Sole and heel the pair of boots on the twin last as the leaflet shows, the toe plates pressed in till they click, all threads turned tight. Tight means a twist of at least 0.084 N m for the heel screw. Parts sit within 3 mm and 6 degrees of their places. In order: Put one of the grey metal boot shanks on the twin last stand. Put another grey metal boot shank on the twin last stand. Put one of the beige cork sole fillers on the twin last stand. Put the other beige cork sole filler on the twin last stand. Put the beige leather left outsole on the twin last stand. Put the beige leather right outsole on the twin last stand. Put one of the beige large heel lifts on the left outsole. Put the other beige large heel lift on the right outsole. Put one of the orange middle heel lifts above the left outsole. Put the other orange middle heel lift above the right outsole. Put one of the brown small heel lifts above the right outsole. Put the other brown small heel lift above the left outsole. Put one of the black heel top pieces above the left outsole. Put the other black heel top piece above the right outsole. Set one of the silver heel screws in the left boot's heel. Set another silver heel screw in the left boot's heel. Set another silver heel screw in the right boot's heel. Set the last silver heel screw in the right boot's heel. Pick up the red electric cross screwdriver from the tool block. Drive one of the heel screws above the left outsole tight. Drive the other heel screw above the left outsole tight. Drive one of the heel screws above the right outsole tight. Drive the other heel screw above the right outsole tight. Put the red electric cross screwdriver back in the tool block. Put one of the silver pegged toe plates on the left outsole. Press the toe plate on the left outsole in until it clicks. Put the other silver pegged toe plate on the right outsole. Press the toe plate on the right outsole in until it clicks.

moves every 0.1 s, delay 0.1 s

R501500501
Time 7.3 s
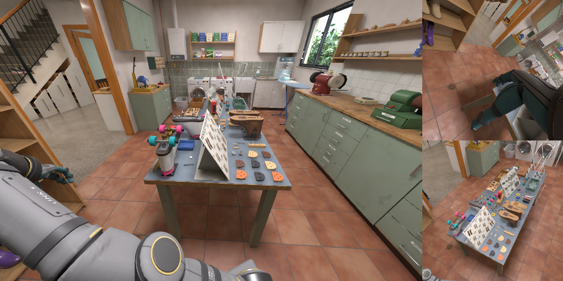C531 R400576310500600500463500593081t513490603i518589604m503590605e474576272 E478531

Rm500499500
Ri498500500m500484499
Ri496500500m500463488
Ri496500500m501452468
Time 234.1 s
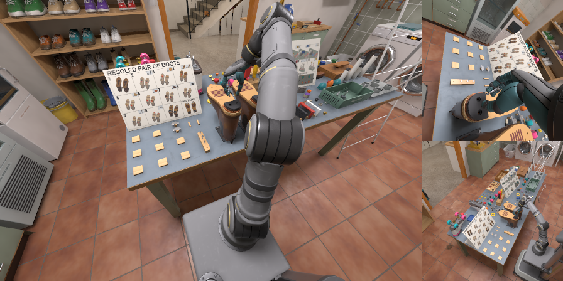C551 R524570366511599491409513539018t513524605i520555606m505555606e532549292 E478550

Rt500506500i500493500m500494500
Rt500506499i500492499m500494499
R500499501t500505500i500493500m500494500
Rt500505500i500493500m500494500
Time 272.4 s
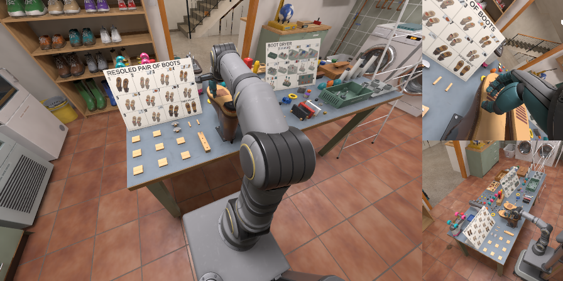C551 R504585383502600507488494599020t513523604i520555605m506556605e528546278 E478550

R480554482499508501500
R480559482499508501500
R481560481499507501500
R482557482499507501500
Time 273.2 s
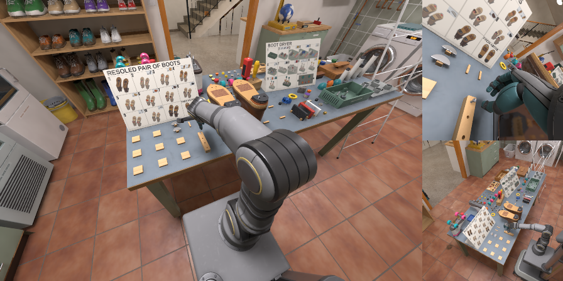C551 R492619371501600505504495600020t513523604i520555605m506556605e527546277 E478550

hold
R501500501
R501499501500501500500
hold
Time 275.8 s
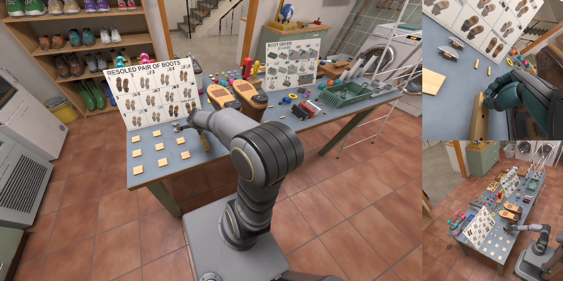C551 R490628372500600504505496600006t513530605i520548605m506549605e525547282 E478550

Rt500505500i500495500m500495500
R500500500t500501500i500498500m499500500
Rt500504498i499498499m499499499
Rt500505498i499499499
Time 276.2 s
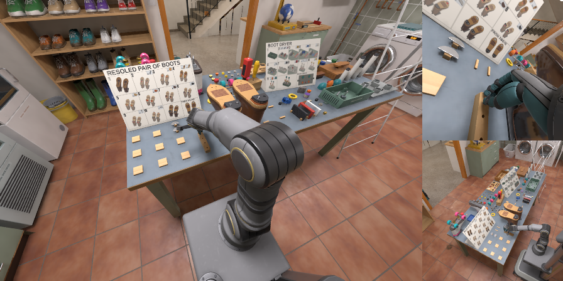C551 R490628371500600504505496600003t513531605i520545606m505548605e525547282 E478550

Rt500507498i499497499m500496499
hold
Rt500505499
hold
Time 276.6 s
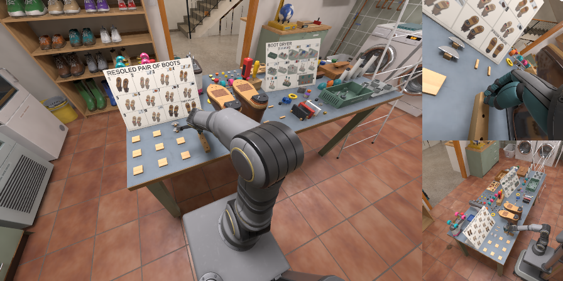C551 R490628371500600504505496600001t513532605i520544606m505547606e525547282 E478550

hold
R501484501
R502468502
R506449505
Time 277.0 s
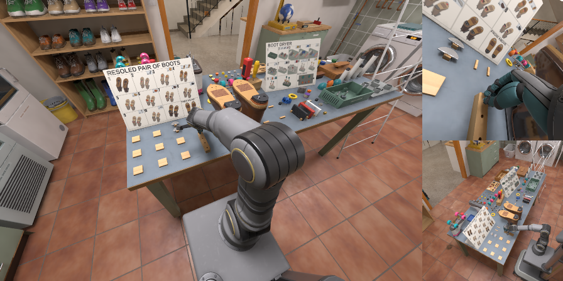C551 R490623372500600504505496600001t513532605i520544605m505547606e526547280 E478550

R511442508
R517437512
R521437514
R523437515
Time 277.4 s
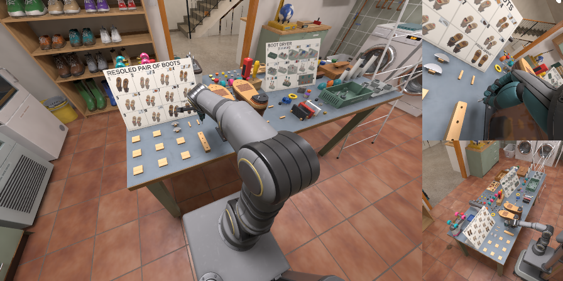C551 R495602375500600504505496600001t513532605i520544605m505547606e528546276 E478550

R524438514
R525440514
R527444513
R530457514
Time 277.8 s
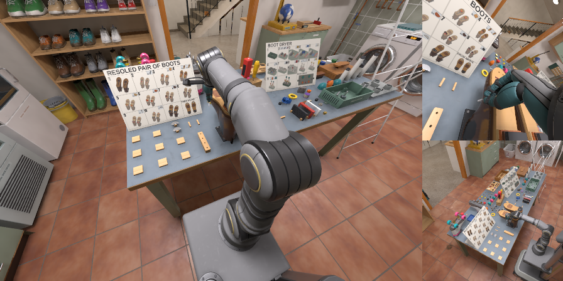C551 R504580380500600504505496600001t513532605i520544605m505547606e528546278 E478550

R536471515
R547483516
R557488516
R565490512500500500500
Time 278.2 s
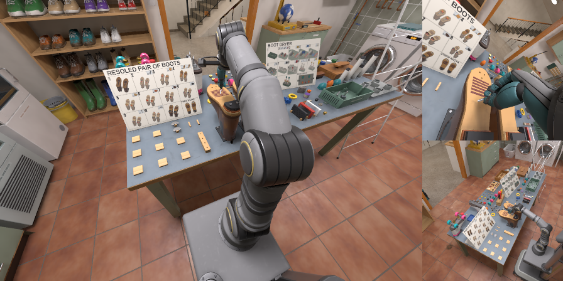C551 R520572385500600504505496600001t513532605i520544605m505547606e529547282 E478550

R567492507
R568494500
R566498495
R562504489
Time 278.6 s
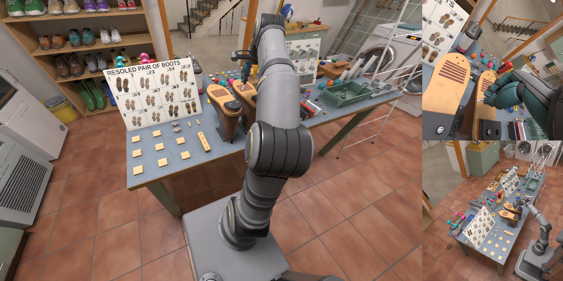C551 R544569386500600504505496600001t513532605i520544605m505547606e531547285 E478550

R555508487
R540511488
R525511492
R511508496
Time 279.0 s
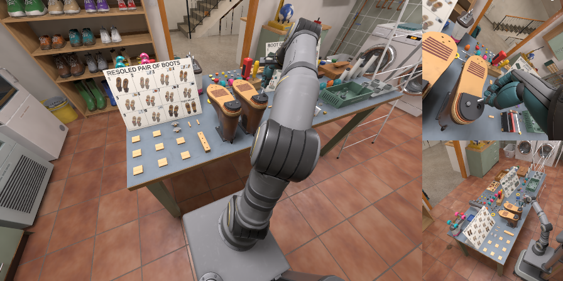C551 R560573382500600504505496600001t513532605i520544605m505547606e533547284 E478550

hold
hold
hold
hold
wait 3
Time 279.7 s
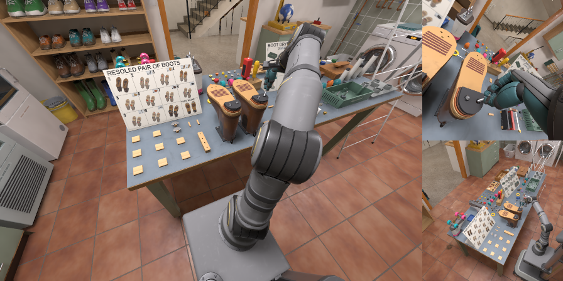C551 R561574381500600504505496600001t513532605i520544605m505547606e533547283 E478550

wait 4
R499501501500500498500
R499502501501500494500
R498503501501500493500
R499503500
R500504500
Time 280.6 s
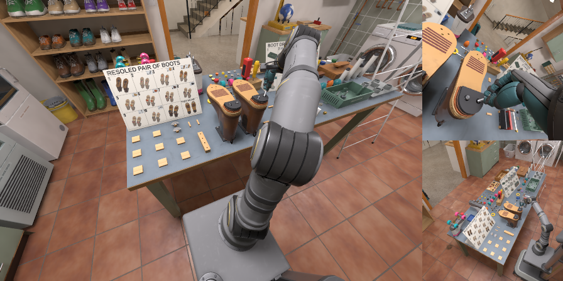C551 R560574381506600505505495600001t513532605i520544605m505547606e533547282 E478550

R500504501
R500504501
R500504500
R500503500
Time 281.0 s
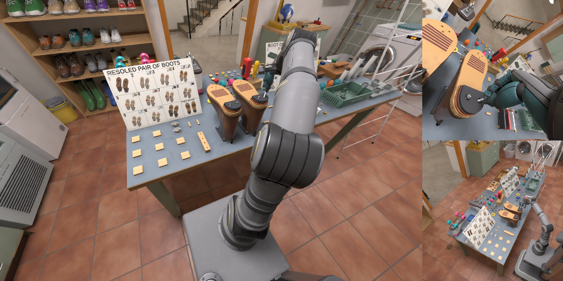C551 R560576382506600505505495600001t513532605i520544605m505547606e533547281 E478550

hold
R500501501
R500503501
R500505501
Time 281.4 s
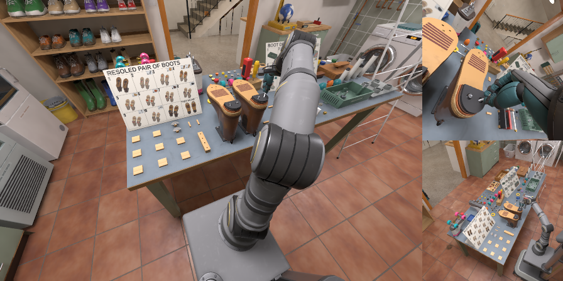C551 R560577381506600505505495600001t513532605i520544605m505547606e533547281 E478550

R500506500
R500506500
R500506500
R500506501
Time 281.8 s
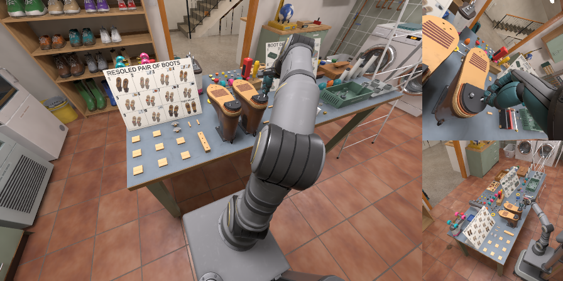C551 R560579381506600505505495600001t513532605i520544605m505547606e533547280 E478550

R500506501
R500505501
R500505501
R500504500
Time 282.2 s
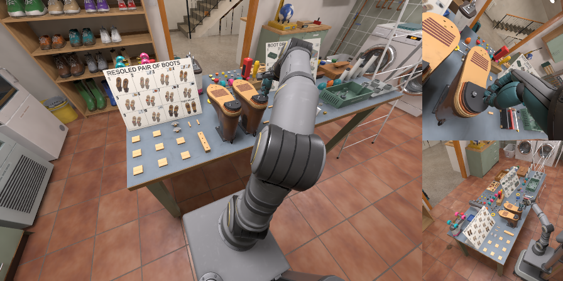C551 R560581382506600505505495600001t513532605i520544605m505547606e533547280 E478550

R500503500
hold
R500500501
hold
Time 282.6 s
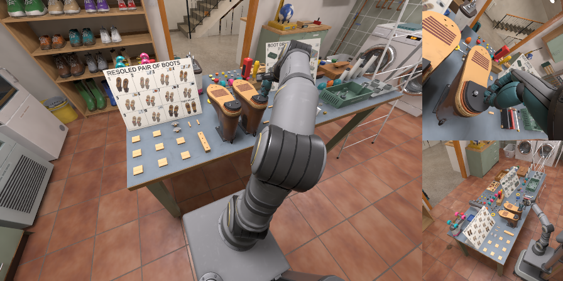C551 R560581381506600505505495600000t513533605i520544605m505547606e533547280 E478550

hold
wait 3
R501500502
R502500502501500500500
R501500502
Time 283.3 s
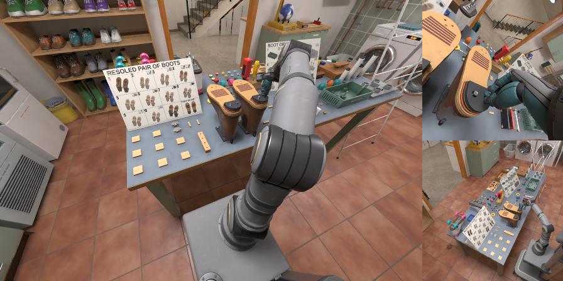C551 R560581382506600505505495600000t513533605i520544605m505547606e533547281 E478550

R499500501
R498500499
R499500498
R501500498
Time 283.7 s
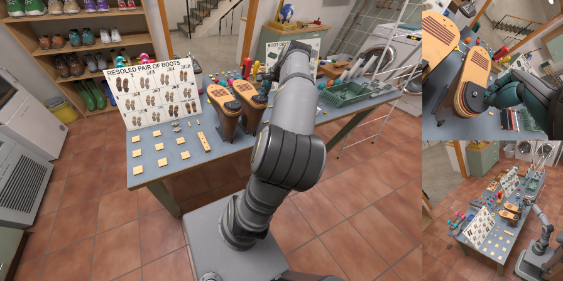C551 R560581381506600506505494600000t513533605i520544605m505547606e532547280 E478550

R502500500
R502500502
R501500503
R500500502
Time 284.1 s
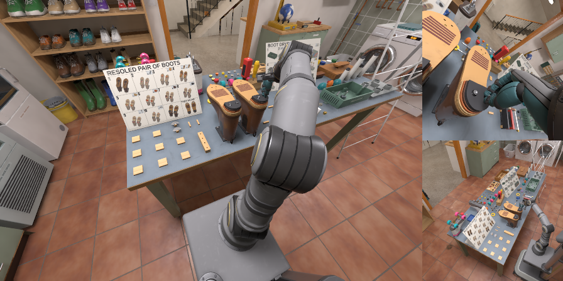C551 R561581381506600506505494600000t513533605i520544605m505547606e533547280 E478550

R499500501
R499500500
hold
hold
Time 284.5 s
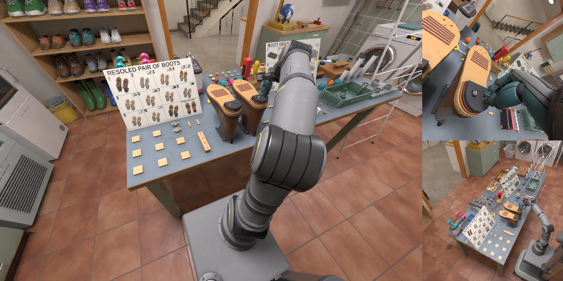C551 R561581382506600506505494600000t513533605i520544605m505547606e533547280 E478550

Rt499503499i500499500
R500501501t500501500m500499500
Rt500499500i500501500m500501500
R500500500t500499500m500502500
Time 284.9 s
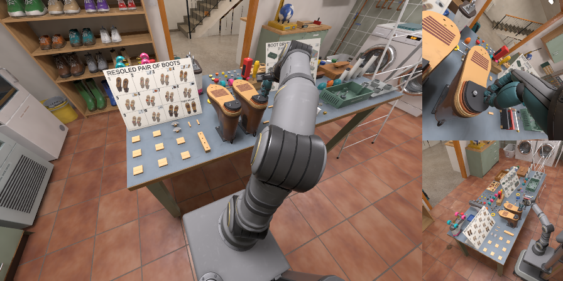C551 R561581382506600506505494600001t513532605i520544606m505548606e533547280 E478550

Rt500498500i500502500m500502500
R500497500t500497500i500503500m500502500
R500488501t500493500i500508500m500505500
R500478501t500491500i499511499m500508499
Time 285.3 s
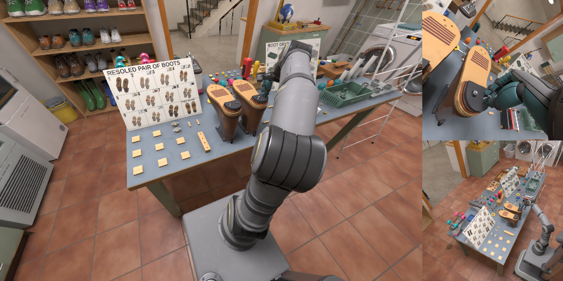C551 R561579382506600506505494600010t513528605i520549606m505552606e533547280 E478550

R500474501t500493500i500508500m500505499
R500476500t500497500
R500484501
hold
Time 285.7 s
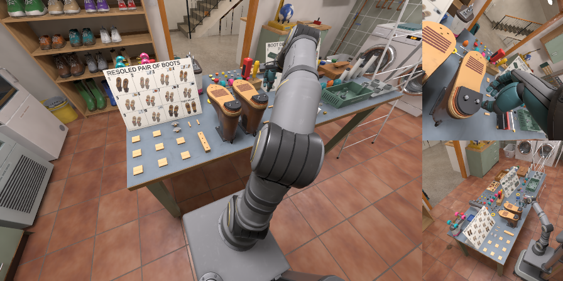C551 R561572381506600506505494600020t513523605i520556606m505556605e533547282 E478550

hold
hold
hold
hold
R500500500
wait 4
R500497501
R500492501e500492500
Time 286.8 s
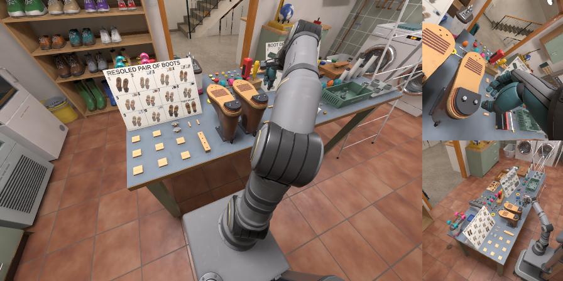C551 R561571381506600506505494600020t513523605i520556606m505556605e533547282 E478550

R500485501e500484500
R500478500e500476499
R500473500e500475500
R500470500e500475502
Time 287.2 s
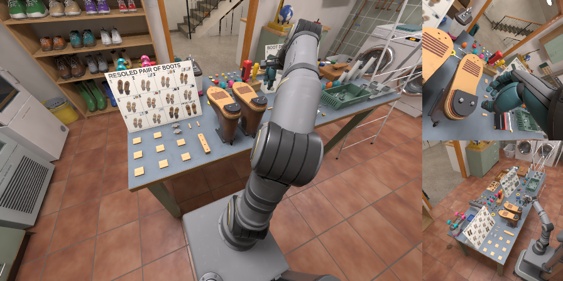C551 R555571380506600506504494600020t513523605i520556606m505556605e528546281 E478550

R500470501e500476502
R500474501e500476501
R500475501e500476500
R500476501e500476500
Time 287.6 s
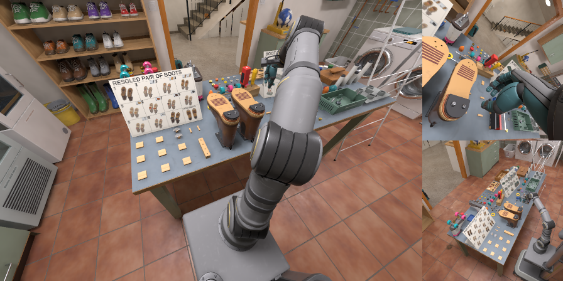C551 R557568379507600506506494600020t513523605i520556606m505556605e528544280 E478550

R500476501e500476500
R500476501e500476500
R500477500e500475499
R500476500e500475499
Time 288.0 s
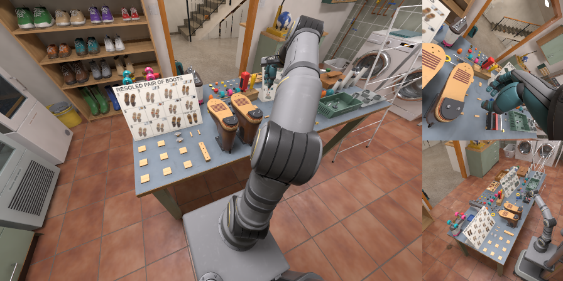C550 R558566384507600506506494600020t513523605i520556606m505556605e529542286 E478550

R500476500e500475500
R500475501e500476500
R500476501e500476500
R500476501e500476500
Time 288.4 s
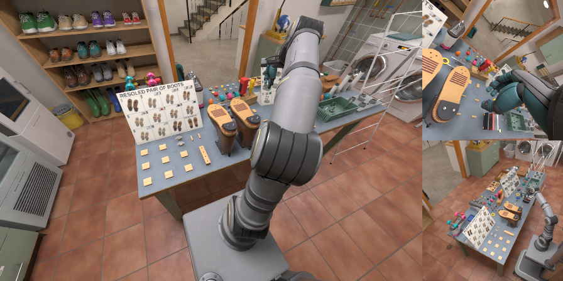C550 R557568383507600506506494600020t513523605i520556606m505556605e528546284 E478550

R500476501e500476500
R500476501e500476500
R500477501e500475500
R500480501e500474498
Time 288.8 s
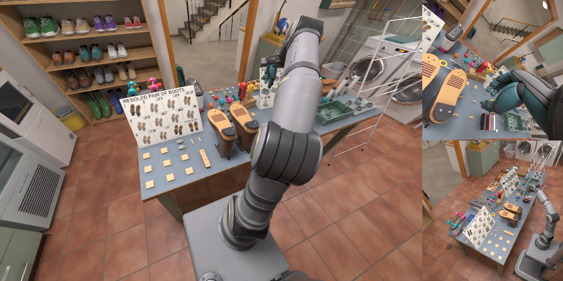C549 R557567383507600506506494600020t513523605i520556606m505556605e529543284 E478550

R500485500e500478498
R500491500e500487498
hold
hold
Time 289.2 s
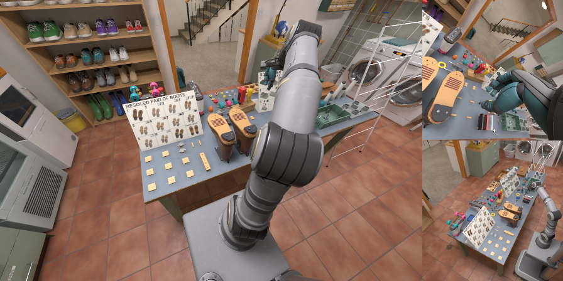C550 R555571385506600506503494600020t513523605i520556606m505556605e529546285 E478550

hold
R500500501
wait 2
B501497500
B502490500
B504480500
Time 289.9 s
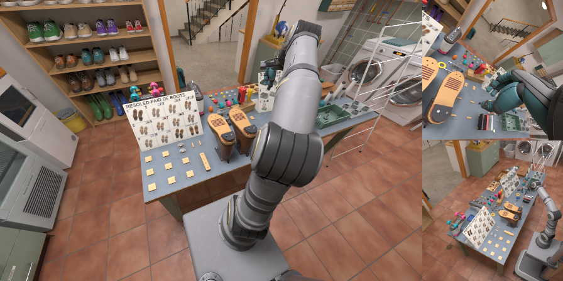C550 R555571385506600506503494600020t513523605i520556606m505556605e530546286 E478550

B506471500
B509463500
B510455500
B512448500
